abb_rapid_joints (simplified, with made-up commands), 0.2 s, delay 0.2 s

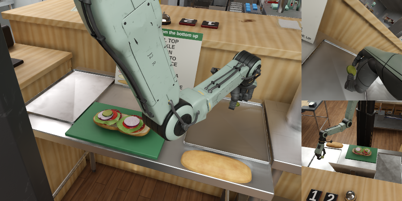R joints 4 19 84 11 -67 -17, 704 12 80, 1 0 -100, 98 21 1, 18, tips 22 30 128, 23 82 130, 8 53 90, -13 48 79. Torso joints 787. Base. Camera -118 -299 609, 61 58 -54, 70 -71 4
MoveAbsJ [3.8,18.7,84.3,10.5,-66.9,-16.8], v10, fine, tool0;
g_MoveTo 17.8;
Set_thumb [22.2,30.3,128.2];
Set_index [22.9,81.7,130.1];
Set_middle [8.0,52.6,89.8];
Set_ring [-13.3,48.4,79.4];
Set_torso [786.5];
Set_base [0.0,0.0,0.0];

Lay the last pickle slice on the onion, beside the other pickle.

MoveAbsJ [2.8,16.4,88.2,9.9,-68.5,-15.4], v100, fine, tool0;
g_MoveTo 16.5;
Set_thumb [22.2,31.3,128.3];
Set_index [22.9,80.7,130.1];
Set_middle [8.0,51.9,89.3];
Set_ring [-13.3,48.0,79.5];
